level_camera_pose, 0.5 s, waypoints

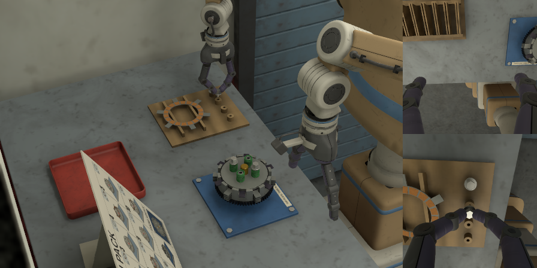R 15 1069 1471, 0 100 0, 92 0 39, 6, tips 0 -12 145, 0 11 147. L 182 879 892, 0 100 0, -39 0 92, 126, tips 0 75 146, 0 -74 147. Base. Camera 1128, -2 64 77, 100 3 0
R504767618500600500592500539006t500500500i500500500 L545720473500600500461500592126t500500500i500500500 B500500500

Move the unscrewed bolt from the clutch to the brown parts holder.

R504770618500600500592500539000t500514493i500477488 L546720473500600500461500592126 B501500499
